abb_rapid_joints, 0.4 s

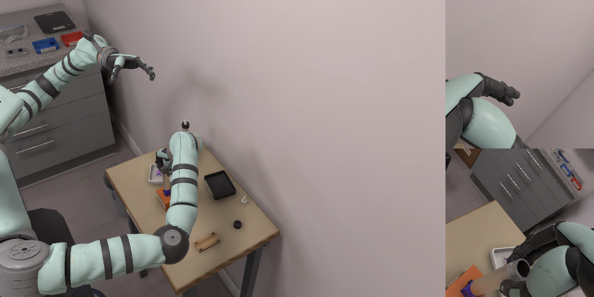R joints 83 35 -55 81 127 -88 -14, 516 7 983, 0 -2 -100, -13 99 -2, 15, tips 12 26 104, 20 53 105, 5 53 104. L joints 69 59 -16 108 -83 51 -119, 470 74 1316, -31 -95 -5, -95 31 -3, 81, tips 13 10 103, 18 -89 104, 3 -89 105. Torso joints 225. Base. Camera 173 -765 1905, 42 58 -70, 84 -55 5
T_ROB_R: MoveAbsJ [83.0,35.4,-55.1,80.5,127.0,-87.6,-14.1], vmax, fine, tool0;
T_ROB_R: g_MoveTo 14.8;
T_ROB_R: Set_thumb [12.2,25.7,103.8];
T_ROB_R: Set_index [20.0,53.4,105.0];
T_ROB_R: Set_middle [5.5,52.9,104.3];
T_ROB_L: MoveAbsJ [69.4,59.4,-16.4,108.1,-82.6,51.1,-118.7], vmax, fine, tool0;
T_ROB_L: g_MoveTo 80.6;
T_ROB_L: Set_thumb [12.7,10.3,103.3];
T_ROB_L: Set_index [17.8,-89.0,104.3];
T_ROB_L: Set_middle [3.4,-89.5,105.3];
Set_torso [224.6];
Set_base [0.0,0.0,0.0];

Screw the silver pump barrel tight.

T_ROB_R: MoveAbsJ [86.6,43.3,-65.3,102.5,89.2,-74.6,54.5], vmax, fine, tool0;
T_ROB_R: g_MoveTo 0.0;
T_ROB_R: Set_thumb [14.4,36.1,100.5];
T_ROB_R: Set_index [18.9,47.0,103.0];
T_ROB_R: Set_middle [5.3,49.4,103.0];
T_ROB_L: MoveAbsJ [69.1,59.3,-16.5,108.0,-82.6,51.0,-118.9], vmax, fine, tool0;
Set_torso [225.7];
Set_base [0.0,-0.2,0.0];
